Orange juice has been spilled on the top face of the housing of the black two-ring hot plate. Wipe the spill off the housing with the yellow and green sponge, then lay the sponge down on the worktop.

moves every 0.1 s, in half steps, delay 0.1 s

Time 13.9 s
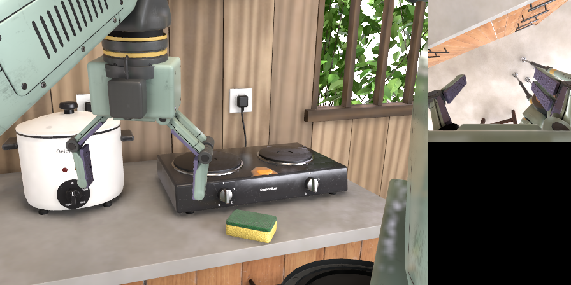C515 R478541352498599513600503494120e456530271

hold
R505502507
R511506518502502500500
R522516539504506499500
R534524561504508497500
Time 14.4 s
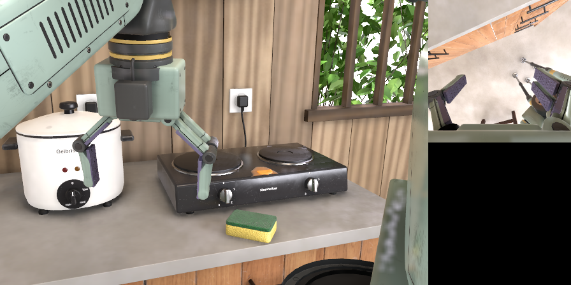C515 R480542354498599514600503493120e456529273

R545532582506510497500
R551536593508512497500
R554536595510512496500e475500587
R554536595510512496500e468516606
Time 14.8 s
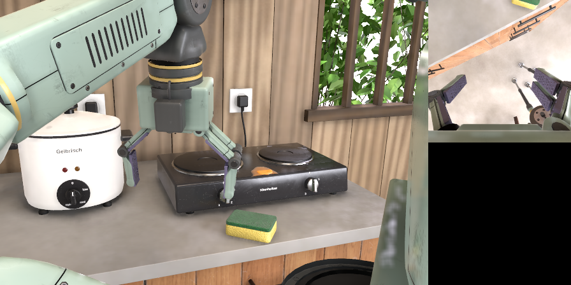C515 R489549372501598518599502485120e453526284

R554536597510512496500e468530616
R556536596510512496500e478530615
R556536598510514496500e485536620
R554536597510512496500e495530608
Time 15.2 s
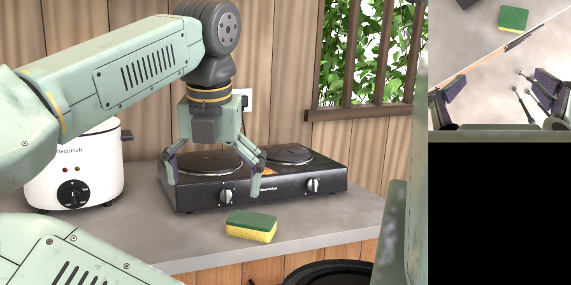C515 R500557392505597523597501477120e447530308

R556540598510512496500e500538611
R554544597510512496500e506540604
R551550589510512496500e510538588
R540554575510510496500e508536564
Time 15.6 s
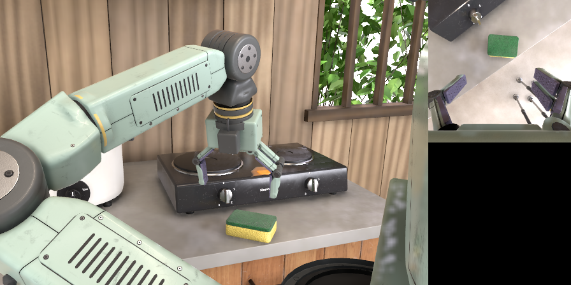C515 R511565412509596527595500468120e447537331

R529550556508510497500e505530544
R516540534506506497500
R506524515504504499500
hold
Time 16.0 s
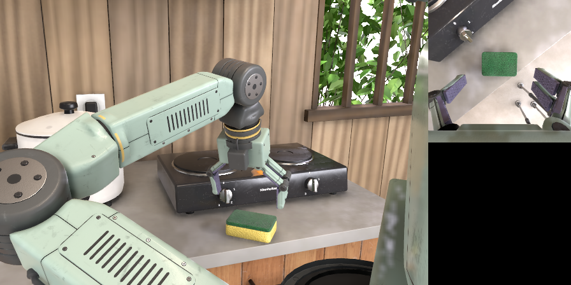C515 R516575422512594530593500463120e449543341

R500502502502500500500
hold
hold
R500504502
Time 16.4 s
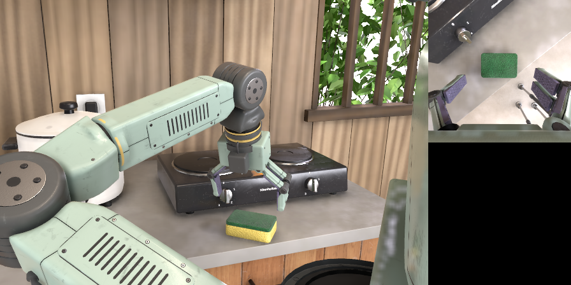C515 R517575423513594531593500463120e449543341

R501512504
R503526508500500500497
R506540513500500500495
R507548517
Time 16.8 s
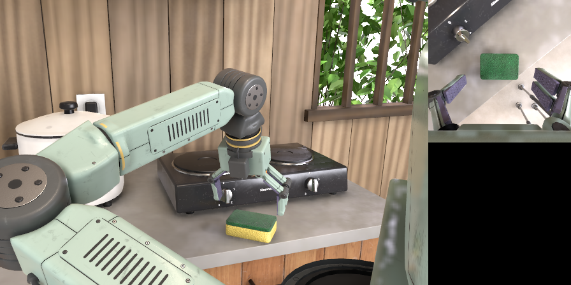C515 R517579424513594531593500463119e448544342

R505548517500502500497
R504544514
R506534511500500500467
R505524507
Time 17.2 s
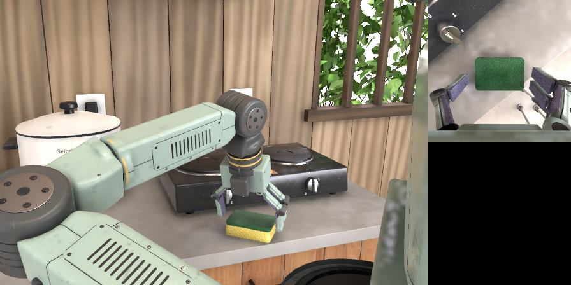C515 R518589427513594531592500462113e448548345

R503514504
R500506502
hold
hold
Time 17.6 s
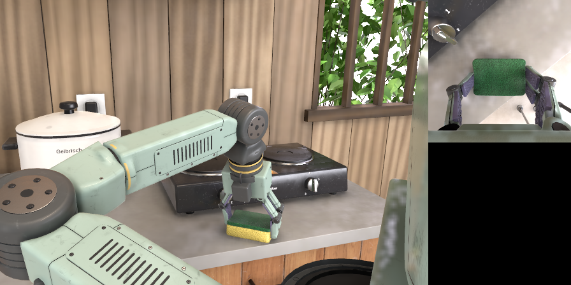C515 R519591428513594531593500462086e448550346

hold
R498500502
R499490504
R502474510
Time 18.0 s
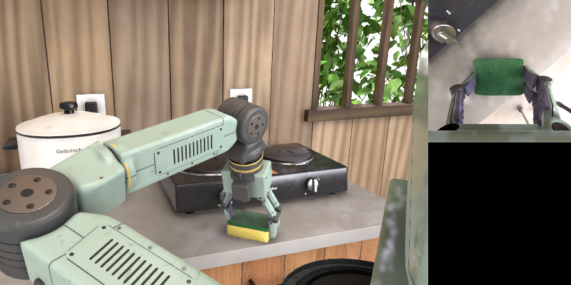C515 R519591428513594531593500462083e448549346

R503446518500496500500
R504422526500492500500
R508406539500490500500
R510408553500488500500e544472550
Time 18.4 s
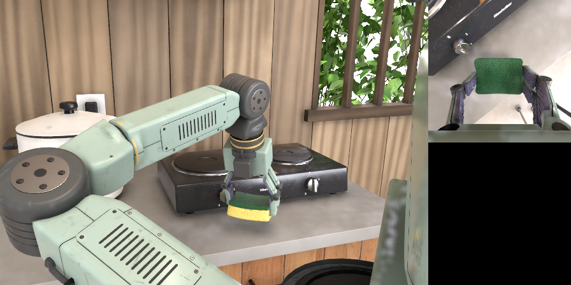C515 R519578432512594531594500466082e452544348

R514432575500488500500e552496571
R515458595500488500500e561498577
R518484602502490502500
R517498593502490502500
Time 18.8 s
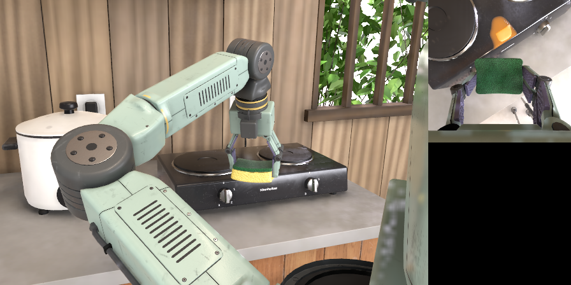C515 R522565449509594531596499474082e462540361

R511504567502492502500
R507502543
R503502522502498500500
R501502508502498500500
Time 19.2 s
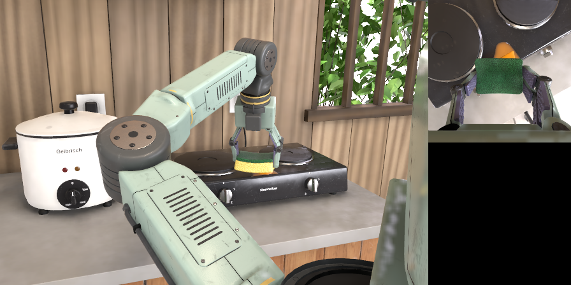C515 R524565462507594532597500478082e473539371

hold
hold
R502516500
R504532501
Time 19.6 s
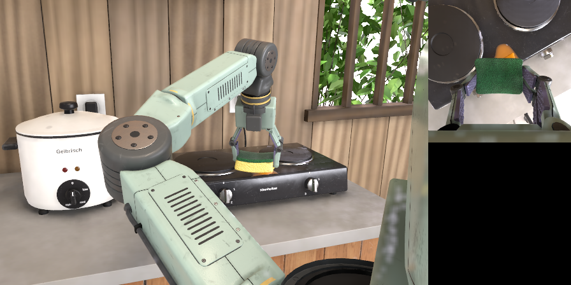C515 R524566462507594533598500478082e473539372

R507538503
R507530503
R515518506
R524508510
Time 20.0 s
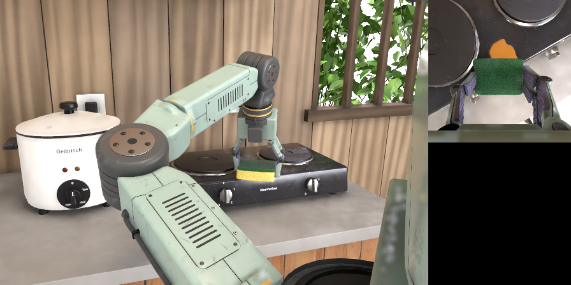C515 R525572463507594533598500479083e472542372

R530504513
R531504515
R531504515
R531502517
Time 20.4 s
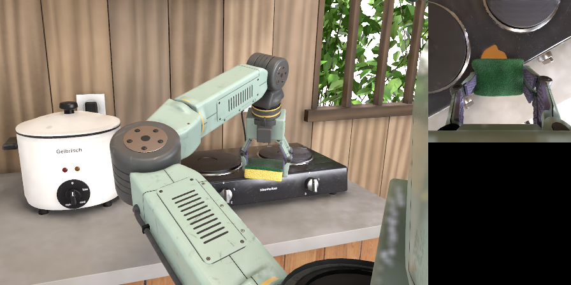C515 R531573465507594533598500479083e476542375

R529502518
R527502520
R509504531
R490504542
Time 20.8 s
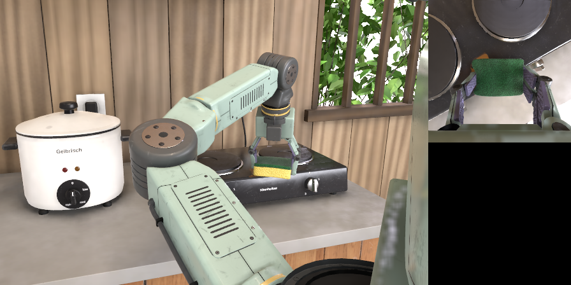C515 R536573469507594533598500478083e481542379

R477504546
R474504543
R482504517
R490504489
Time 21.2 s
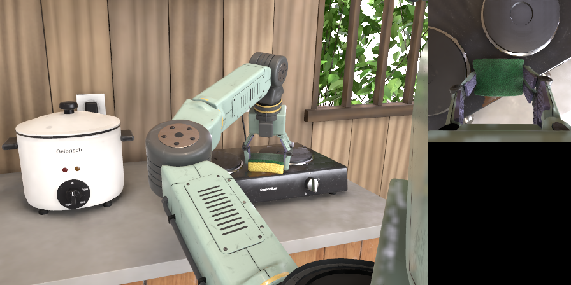C515 R532573477508594532598500478083e486543382

R494504475
R495500468
R501482469
R508464464
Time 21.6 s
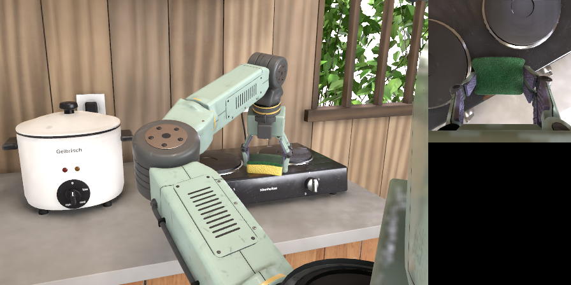C515 R532572472507594533598500478083e482542379

R518462436
R526472409
R527486403e460488464
R527498413e466508477
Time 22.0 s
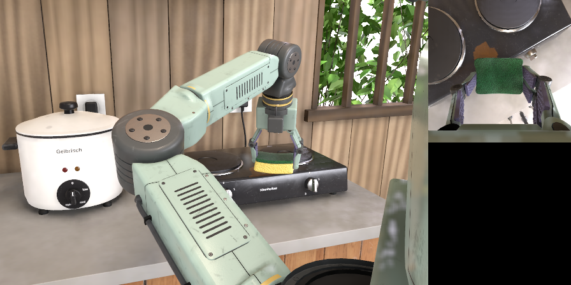C515 R536566458507594534598500478082e477537374

R521506430e474524492
R514508449e483520497
R509506470
hold
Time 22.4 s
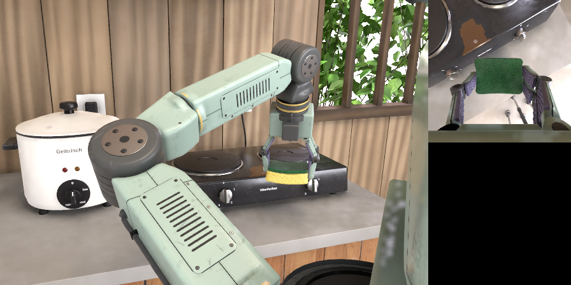C515 R540566444507594534598500478082e471540370

hold
hold
R500512500
R500528500
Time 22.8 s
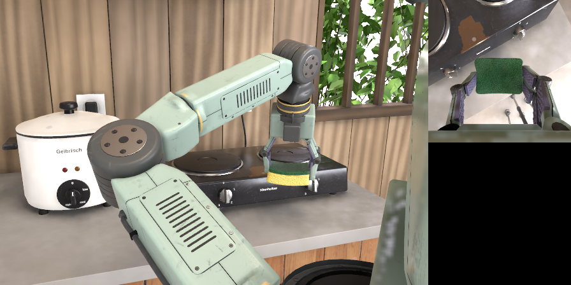C515 R540567444507594533598500478082e471540370

R500554500
R500576500
R500582500
R500576500
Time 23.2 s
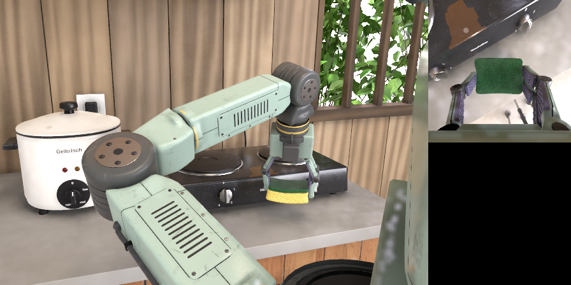C515 R540579444507594533598500478082e468545370

R500558500
R500540500500502500532
R500524500
R500512500500500500500
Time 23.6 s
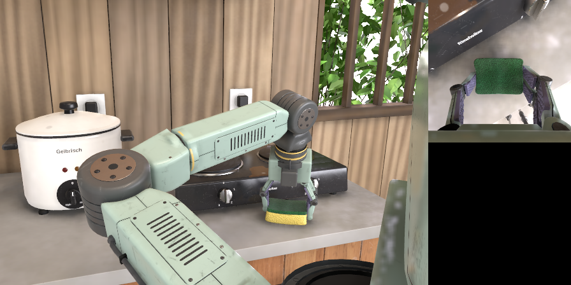C515 R540590444507594533597500478086e466551370

hold
hold
hold
hold
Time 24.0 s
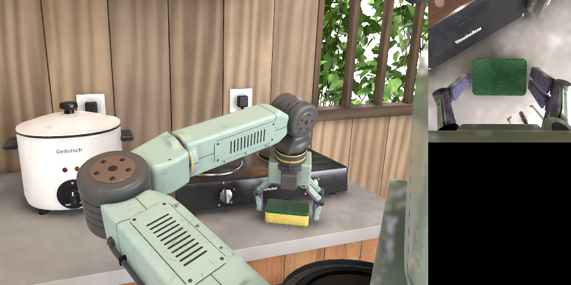C515 R540591444507594533598500478114e466551370

hold
hold
R499490496e498504500
R497478492500500500505
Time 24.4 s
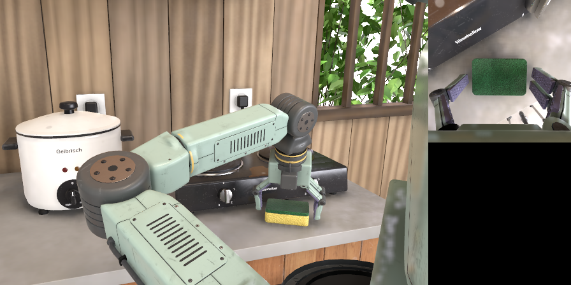C515 R540591444507594533598500478114e466551370

R496460486
R495442481
R494424477498500500500
R496416474
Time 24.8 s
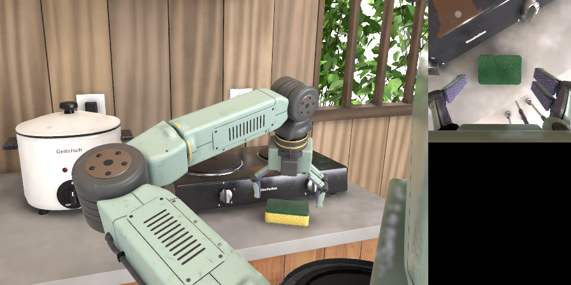C515 R540581441507594533598500478119e465548369

R494418477
R495430481498500500500
R496450486
R499470492498500500500
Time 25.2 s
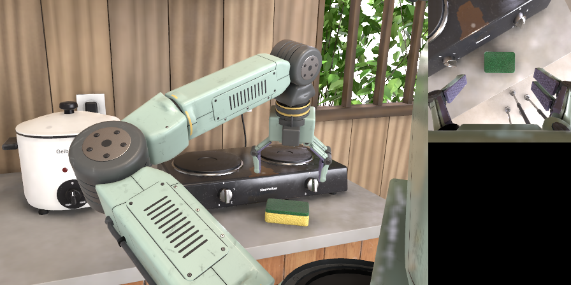C515 R539565436507595532598500478119e466540366

R499488496
hold
hold
hold
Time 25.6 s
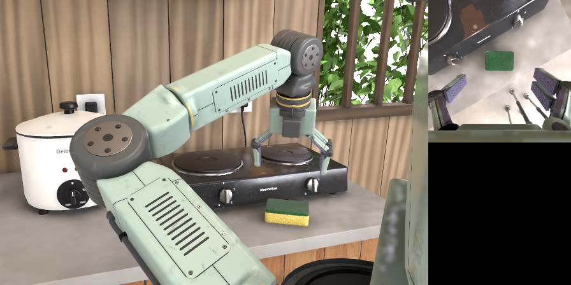C515 R538563435507595531598500478119e467538365

hold
hold
hold
hold
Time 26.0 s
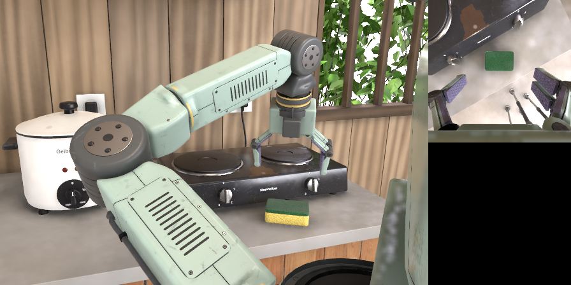C515 R539563435507595531598500478119e467538365

hold
hold
hold
hold
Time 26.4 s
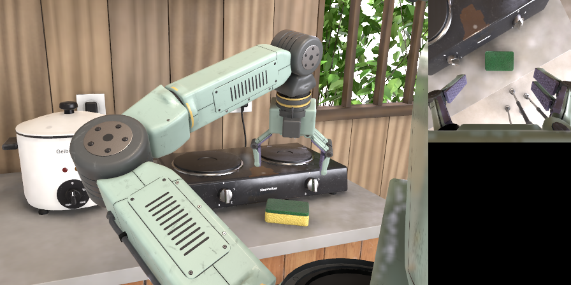C515 R538563435507595531598500478119e467538365

hold
hold
hold
hold
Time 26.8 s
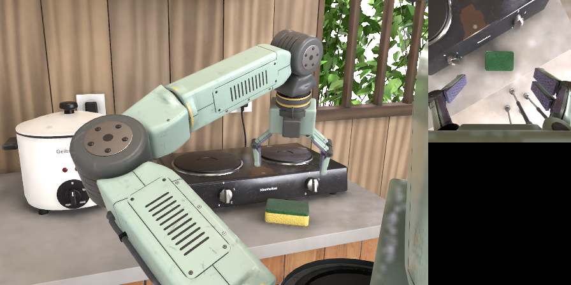C515 R538563435507595531598500478119e467538365

done
